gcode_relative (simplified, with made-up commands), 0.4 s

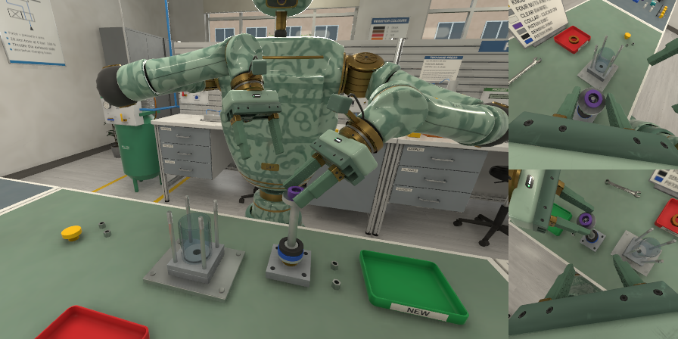R 411 23 215, 36 34 -87, 70 -72 1, 70. L 492 101 171, 30 -68 -67, -91 -41 1, 47. Base. Camera 858 111 351, -91 -21 -37, -24 97 2

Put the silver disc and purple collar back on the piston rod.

T2 G91 G1 X0.5 Y-0.2 Z-8.8 A0.0 B0.0 C0.0 S37.1
